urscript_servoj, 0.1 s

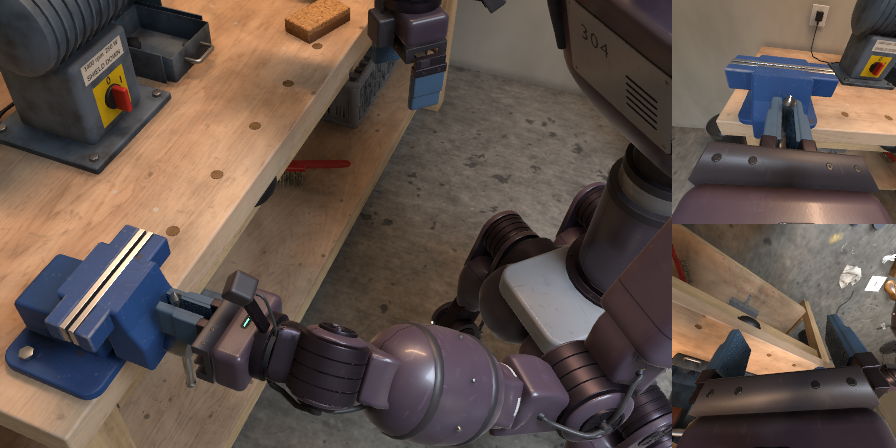R joints 93 58 -45 139 -77 106 -77, 444 -114 1058, 0 0 -100, 0 100 0, 94. L joints 51 9 4 94 58 -45 135, 797 75 976, 71 -70 -1, -70 -71 -8, 10. Torso joints 154. Camera 803 533 1576, -26 -63 -73, -93 38 0
servoj([1.6176, 1.0055, -0.7915, 2.4301, -1.3513, 1.8469, -1.3496]) # right
rq_move(0) # right
servoj([0.8866, 0.1516, 0.0637, 1.6472, 1.0149, -0.7833, 2.3477]) # left
rq_move(228) # left
set_torso([0.154])

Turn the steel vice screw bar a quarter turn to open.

servoj([1.6216, 1.0051, -0.7898, 2.4304, -1.3485, 1.8483, -1.3474]) # right
servoj([0.8886, 0.1380, 0.0865, 1.6378, 1.0289, -0.7940, 2.3966]) # left
rq_move(254) # left
